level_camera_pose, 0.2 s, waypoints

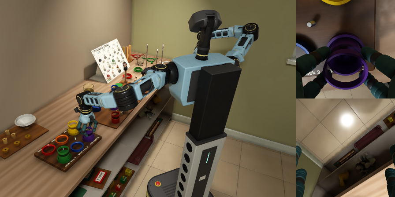R 401 643 1583, 0 100 0, -90 0 -43, 112, tips 19 -66 131, 19 66 131, -19 66 131, -19 -66 131. L -291 850 1021, 0 100 0, 57 0 82, 37, tips 19 27 130, 19 -27 131, -19 -27 131, -19 27 131. Base. Camera 927, 3 51 86, 100 -6 0
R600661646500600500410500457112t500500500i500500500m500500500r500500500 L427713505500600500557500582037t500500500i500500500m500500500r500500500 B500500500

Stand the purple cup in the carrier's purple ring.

L427711505500600500557500582044t500504500i500496500m500496500r500504500
